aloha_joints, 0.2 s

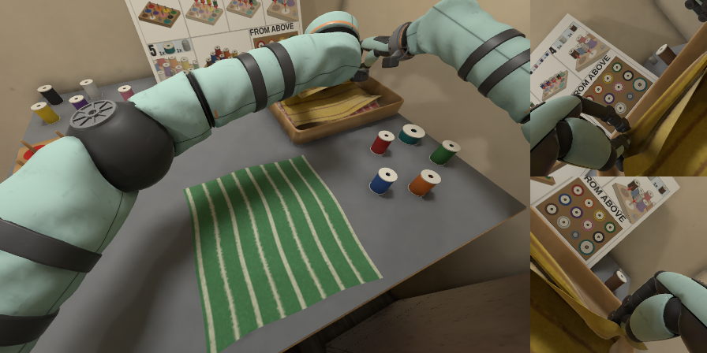R joints 105 56 -60 53 103 -53 9, 836 -237 55, 26 11 -96, 88 39 29, 0, tips 8 52 97, 17 32 101, 4 61 105. L joints 120 14 -69 50 65 -97 106, 763 -71 57, 31 7 -95, -92 -22 -32, 0, tips 18 -46 98, 24 -52 105, 5 -28 99. Torso joints 54. Base. Head 0 28. Camera 304 -2 316, 60 0 -80, 0 -100 0
[2.092, 0.249, -1.213, 0.876, 1.129, -1.692, 1.856, 0.00, 0.018, -0.046, 0.098, 0.024, -0.052, 0.105, 0.005, -0.028, 0.099, 1.826, 0.977, -1.048, 0.920, 1.790, -0.933, 0.149, 0.00, 0.008, 0.052, 0.097, 0.017, 0.032, 0.101, 0.004, 0.061, 0.105, 0.054, 0.000, 0.000, 0.000, 0.000, 0.489]

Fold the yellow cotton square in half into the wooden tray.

[2.092, 0.240, -1.183, 0.858, 1.180, -1.716, 1.837, 0.00, 0.018, -0.065, 0.085, 0.016, -0.031, 0.095, 0.005, -0.026, 0.098, 1.852, 0.957, -1.058, 0.872, 1.836, -1.035, 0.160, 0.00, 0.017, 0.071, 0.084, 0.014, 0.016, 0.089, 0.004, 0.051, 0.101, 0.054, 0.000, 0.000, 0.000, 0.000, 0.489]
